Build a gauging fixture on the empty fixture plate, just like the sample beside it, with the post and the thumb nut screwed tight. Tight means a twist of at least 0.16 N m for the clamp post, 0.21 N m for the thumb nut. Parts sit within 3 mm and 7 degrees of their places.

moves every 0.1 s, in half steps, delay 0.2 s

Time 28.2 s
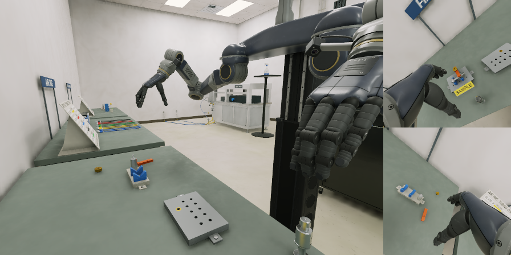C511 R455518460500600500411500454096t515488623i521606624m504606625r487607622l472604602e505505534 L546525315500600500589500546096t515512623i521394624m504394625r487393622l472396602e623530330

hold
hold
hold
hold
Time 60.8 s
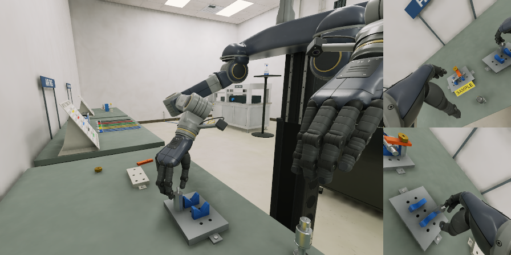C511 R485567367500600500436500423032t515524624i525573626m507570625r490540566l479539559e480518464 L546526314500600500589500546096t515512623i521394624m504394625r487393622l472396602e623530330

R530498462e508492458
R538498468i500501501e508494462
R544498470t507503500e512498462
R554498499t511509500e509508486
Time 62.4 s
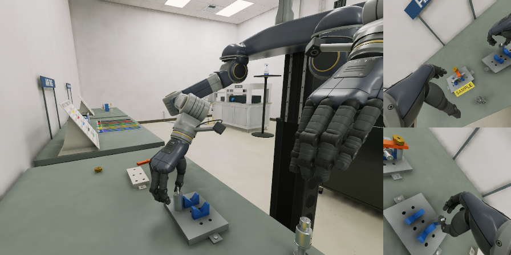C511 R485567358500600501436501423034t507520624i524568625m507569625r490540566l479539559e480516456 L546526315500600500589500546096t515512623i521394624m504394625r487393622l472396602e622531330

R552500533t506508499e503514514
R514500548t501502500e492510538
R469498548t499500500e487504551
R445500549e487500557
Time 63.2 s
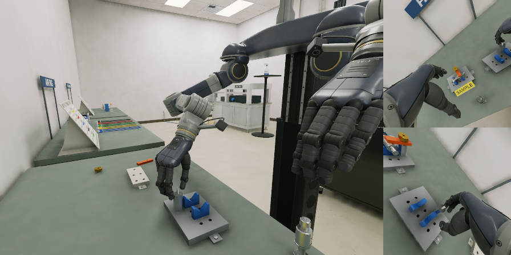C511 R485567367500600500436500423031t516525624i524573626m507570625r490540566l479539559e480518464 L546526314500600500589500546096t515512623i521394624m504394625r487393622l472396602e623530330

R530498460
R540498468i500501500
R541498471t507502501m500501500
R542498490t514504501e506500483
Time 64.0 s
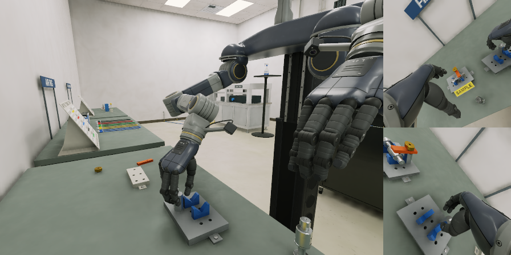C511 R491567358500600500437500423030t514524624i523569625m506570626r490540566l479539559e482516453 L546526315500600500589500546096t515512623i521394624m504394625r487393622l472396602e623530330

R489500511t497498500
hold
hold
hold
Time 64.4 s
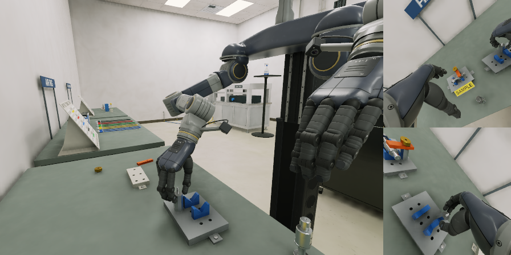C511 R488567361500600500436500423030t517525624i523569625m506570626r490540566l479539559e481517457 L546526315500600500589500546096t515512623i521394624m504394625r487393622l472396602e623530330

hold
R501498503t500505500i500497501m500494500
hold
Ri500496500m500494500
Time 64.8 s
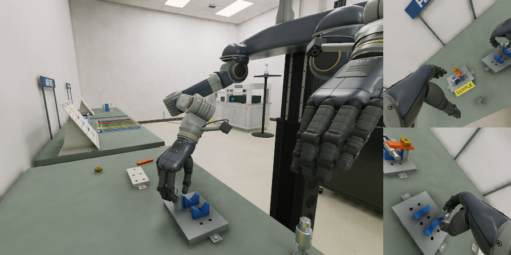C511 R489567361500600500436500423030t515524624i523569625m506570626r490540566l479539559e481517457 L546526314500600500589500546096t515512623i521394624m504394625r487393622l472396602e623530330

Rt499504500i500494500m500494500
R502498501t499504500i500494499m500499499
R501498503499502502500t500499500i500497500m500500499
R501498503497516501500t501507498i500497499m500495498
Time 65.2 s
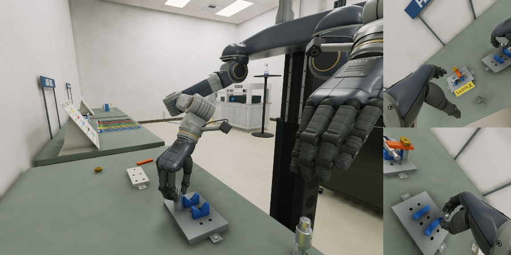C511 R488567361500600500436500423020t515529624i523565626m506564626r490540566l479539559e481517457 L546526315500600500589500546096t515512623i521394624m504394625r487393622l472396602e623530330

R501498503498530499500t502514496i499494498m500491497r500500497l500500497
R501498503500538500500t502514496l501500497
R501498503500540500500t502514496i499494498m499491497r500500497
R501498503500538500500t503516495i499493498m499490496r500500497l501501498e514500465
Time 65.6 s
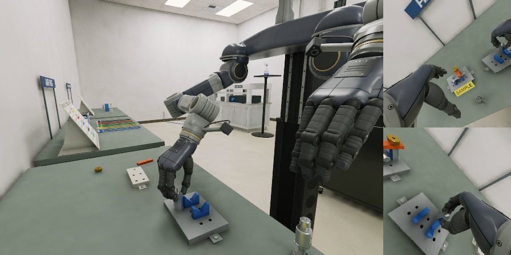C511 R488567361500600499425500434018t514530624i524562625m507563625r490540564l479539558e482518455 L546526315500600500589500546096t515512623i521394624m504394625r487393622l472396602e623530330

R501498503500538500500t504517495i499493498m499488496l500500498
R500498504502540501500t505519494i499493498m499487495r500500497l500500498
R500498504502540501500t507519494r500501497l500500498
R500498504500538500500m499486494l500501498
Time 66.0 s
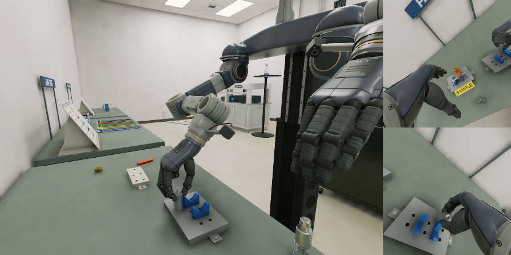C511 R489567360500600499410499455016t512531624i524560625m507563626r490540561l479540555e485519447 L546526314500600500589500546096t515512623i521394624m504394625r487393622l472396602e623530330

R500498504500538500500r500501498l500501498e517496466
R500498504500540500500
R500498504500540500500t509518494i497493497r500501498l500501498
R500498504500540500500
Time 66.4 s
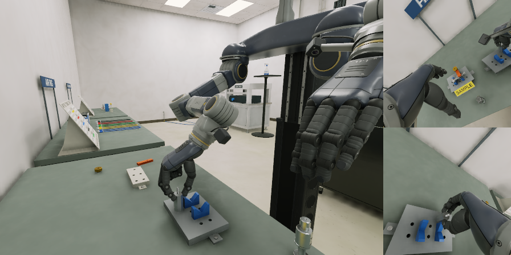C511 R489567360500600500401500487014t511532623i525560625m506563626r490541558l478541552e489519440 L546526314500600500589500546096t515512623i521394624m504394625r487393622l472396602e623530330

R502498505500540500500t512518494r500501499
R502498505500540500500
R502498505500538500500
R502498507500524500500t514518494r500501499
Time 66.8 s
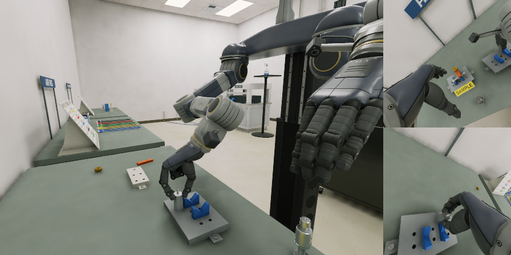C511 R488567360499600500401500517014t510532623i524560625m506563626r490542556l478542551e494519433 L546526314500600500589500546096t515512623i521394624m504394625r487393622l472396602e623530330

hold
hold
R500498504500500500500
Rt515519494m499485493
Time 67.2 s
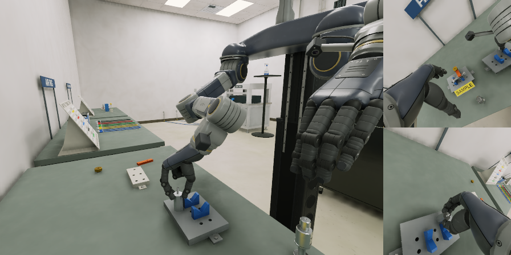C511 R488567360499600500404499530015t510532623i524559624m506564626r490543556l478542550e498519429 L546526314500600500589500546096t515512623i521394624m504394625r487393622l472396602e623530330

hold
hold
R501498503500500500500
hold
hold
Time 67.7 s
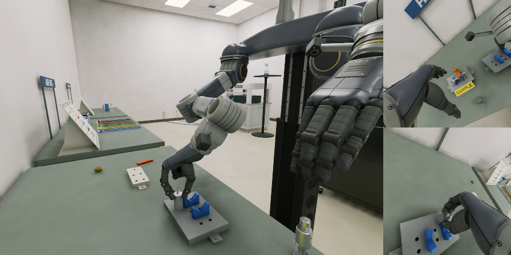C511 R488567360499600500404499529014t510532623i524559624m506564626r490543555l478542550e498519429 L546526314500600500589500546096t515512623i521394624m504394625r487393622l472396602e623530330

hold
R501498503500500500500
hold
hold
hold
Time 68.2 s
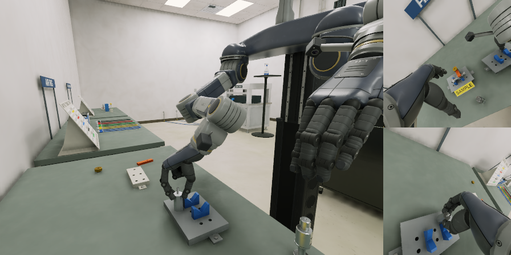C511 R488567360499600500404499527015t510532623i524559624m506564626r490543555l478542550e498519429 L546526314500600500589500546096t515512623i521394624m504394625r487393622l472396602e623530330

hold
R502498505500506500500t509510498i498496499m500491497
R501498509500508500500t501501500i500499500m500499500
Rt500499500i500501500m500501500
Rt498498500i500503500m500502500
Rt499497500i500504500m500503500
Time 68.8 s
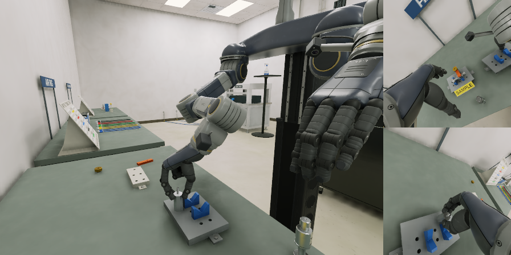C511 R488567360499600500404499529016t512531624i524559625m506565627r490543555l478542550e498519429 L546526314500600500589500546096t515512623i521394624m504394625r487393622l472396602e623530330

R502496507t500493500i500507500m500506499r500499502l500499501
R503478503t502492500i500511500m500507499r500499504l500499503
R502458501t504494500i499509500r500498507l501498506
R500456500i499504500
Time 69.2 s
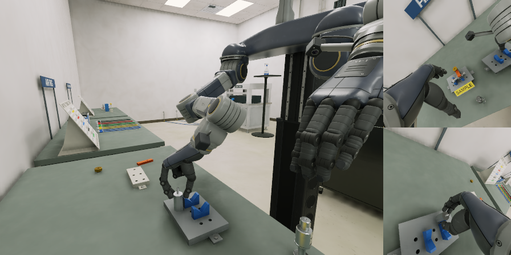C511 R488567361499600500405499530025t510527624i525565625m506569626r490542556l478541551e498519429 L546526315500600500589500546096t515512623i521394624m504394625r487393622l472396602e623530330

R499462502l500500502
R500478504r500500502l500500502
Rm501499500r500500502l501499502
R501498503r500500502l501499503
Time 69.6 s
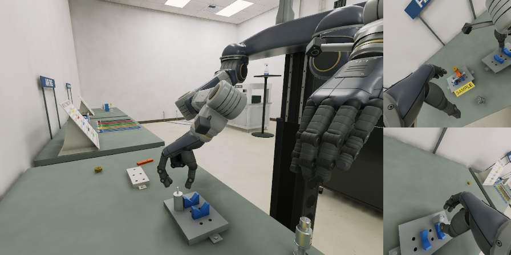C511 R489558360499600500405499530037t514521624i524573625m506574626r490540563l478540556e497516428 L546526314500600500589500546096t515512623i521394624m504394625r487393622l472396602e623530330

Rr500500502
hold
hold
Rt501498501i500502501
Rt501492501i499510502m499491495
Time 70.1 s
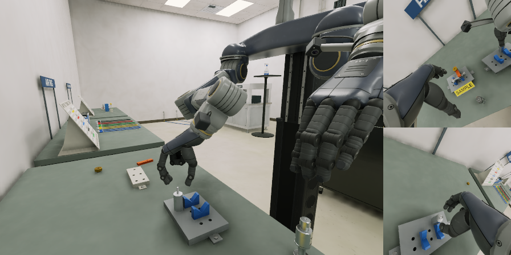C511 R489557360499600500405499530037t514521624i524573625m507573626r490540566l479539559e496516428 L546526314500600500589500546096t515512623i521394624m504394625r487393622l472396602e623530330

Rt501481502i496521502m498475477
Rt500474499i494524499m499474462
Rt500476497i494521496m502483460
Ri495512497m501494477
Rm500499489
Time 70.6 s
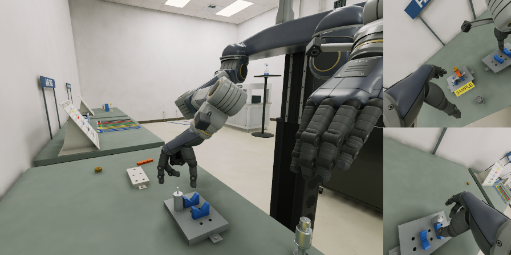C511 R489557360499600500405499530050t515507626i521590628m504553609r490540566l479539559e496516428 L546526314500600500589500546096t515512623i521394624m504394625r487393622l472396602e623530330

Rm500500495
hold
hold
hold
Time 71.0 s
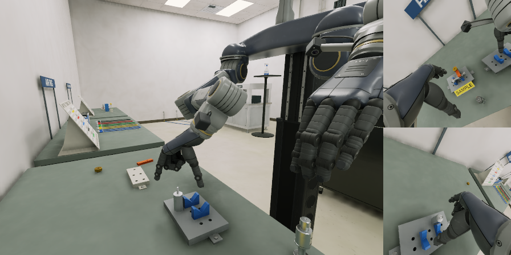C511 R489557360499600500405499530072t515488623i515606624m506543576r490540566l479539559e496516428 L546526314500600500589500546096t515512623i521394624m504394625r487393622l472396602e623530330

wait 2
R511494500503492503500t500511502i500488502
R523490496508484507500t500517502i500482502
R535488492510478512500t500515501i500485501
R542486490511474515500t500510500i500489500
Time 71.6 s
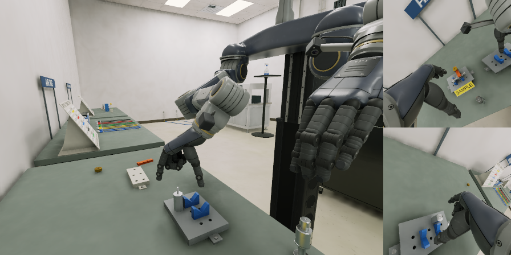C511 R490557360497600502404497526062t515494624i515598625m506543575r490540566l479539559e497515427 L546526315500600500589500546096t515512623i521394624m504394625r487393622l472396602e623530330

R542484490511472515500t500510500i500489500e513482477
R542486490513470516500t500513500i500489500
R542488490513470516500i500496500
R544488491513470516500t500502500i500499500
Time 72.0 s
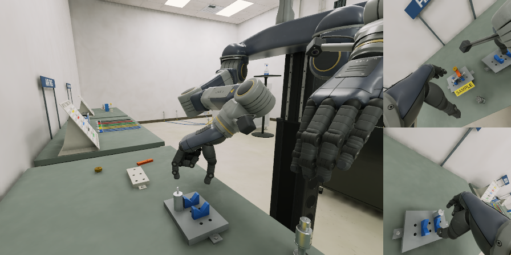C511 R498554358485598509401484506037t515510625i515581626m506543575r490540566l479539559e499513423 L546526314500600500589500546096t515512623i521394624m504394625r487393622l472396602e623530330

R545490489513470516500t500502499i500493499m500500499
R545492489513470516500t500501500i500496500m500501500
R544492491511470515500t500505499i500495499
R544494491511470515500t501513498i501489498m500500497r500500498l500501498
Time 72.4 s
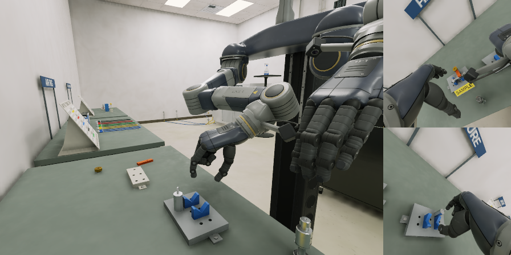C511 R506552355472595514405474484028t515516625i515576625m506543574r490540566l479539559e503510418 L546526315500600500589500546096t515512623i521394624m504394625r487393622l472396602e623530330

R542496490513470516500t500501500i500501500m500499500r499500500l500501500e521484480
R543496493513472516500m500500501r500500501l500500501
R543496493513472516500
R544498491513470516500
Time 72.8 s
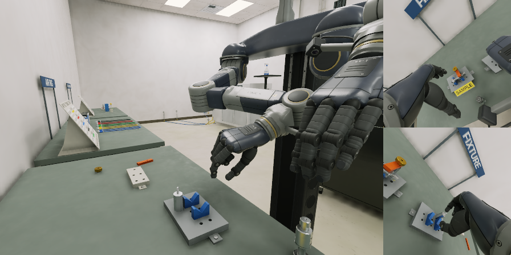C511 R516550352456588515417465457018t515523624i516570625m506543573r490540565l479539559e508508414 L546526315500600500589500546096t515512623i521394624m504394625r487393622l472396602e622530330

R544500491512470513500
R543502493512470513500
R543502493513470516500
R544504491513470516500
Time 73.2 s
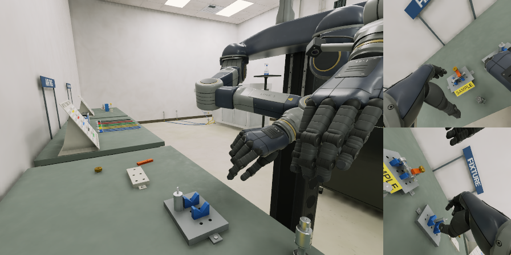C511 R525550350443581512433462436024t515520624i515574625m506544574r490540566l479539560e513506411 L546526314500600500589500546096t515512623i521394624m504394625r487393622l472396602e622530330

R544506491513470516500e522490487
R543506493511470515500e523484485
R545506494511470515500e521490489
R543508493513470516500e521496491
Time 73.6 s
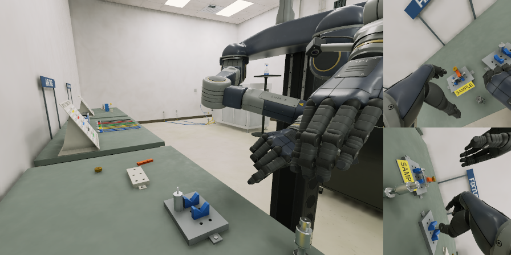C511 R534551347431572505455463419024t515520624i515574625m506544574r490540566l479539560e517504408 L546526314500600500589500546096t515512623i521394624m504394625r487393622l472396602e622530330

R543510495513472516500e520498493
R543510493511472515500e520494493
R543510493511470515500
R543508493513470516500
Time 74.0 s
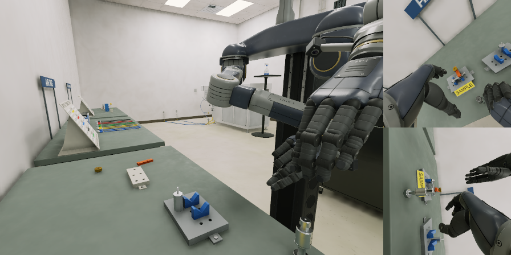C511 R544553345423563495479467408024t515520624i515574625m506544574r490540566l479539560e522503406 L546526314500600500589500546096t515512623i521394624m504394625r487393622l472396602e622530330

R541508494514470514500
R541510494512470513500
R541510494511470515500
R541510494513470516500
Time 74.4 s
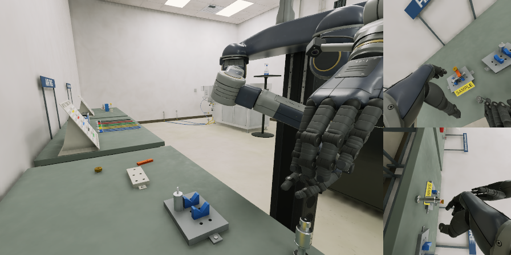C511 R553555342418555483504476403024t515520624i515574625m506544574r490540566l479539560e526501404 L546526314500600500589500546096t515512623i521394624m504394625r487393622l472396602e622530330

R539510494513470516500e516488493
R533512493513470516500e508484495
R524514492513470516500e499486497
R514516491512472513500e494490500
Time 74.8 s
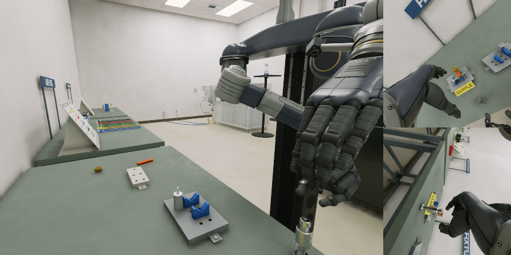C511 R561557339417547469529488405024t515520624i515574625m506544574r490540566l479539560e530500403 L546526314500600500589500546096t515512623i521394624m504394625r487393622l472396602e622530330

R502528484509480510500e495504502
R490540477504488506500e499516504
R481538478e499518504
R476526484e494512504
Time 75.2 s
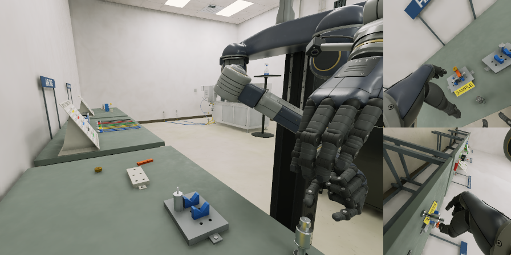C511 R563563335420542458546499411024t515520624i515574625m506544574r490540566l479539560e529498403 L546526315500600500589500546096t515512623i521394624m504394625r487393622l472396602e622530330

R485514494e492504503
R496504500
hold
hold
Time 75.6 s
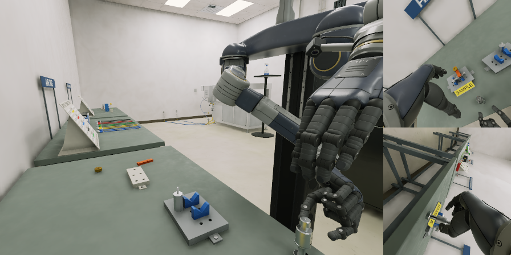C511 R560568332420542457547500412024t515520624i515574625m506544574r490540566l479539560e529501403 L546526314500600500589500546096t515512623i521394624m504394625r487393622l472396602e622530330

R489506496
R476512491
R470516489502500501500
R471516487
R475512488
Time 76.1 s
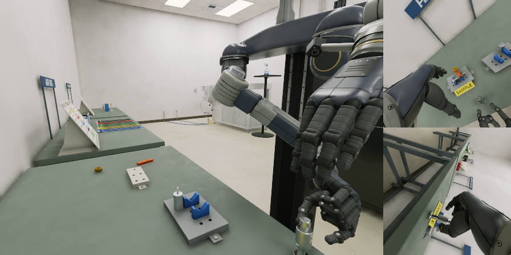C511 R557569331420542457547500412024t515520624i515574625m506544574r490540566l479539560e527502404 L546526314500600500589500546096t515512623i521394624m504394625r487393622l472396602e622530330

R479510492
R488504498
R497500501
hold
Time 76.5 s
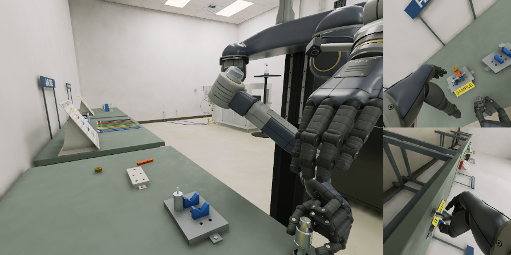C511 R551573328420542458547501412024t515520624i515574625m506544574r490540566l479539560e525503405 L546526314500600500589500546096t515512623i521394624m504394625r487393622l472396602e622530330

hold
R500498500498500499500t500505500i500497500e505496498
R500498500498502499500t500506500i500496500
Ri500496500
Rt500504500i499496500
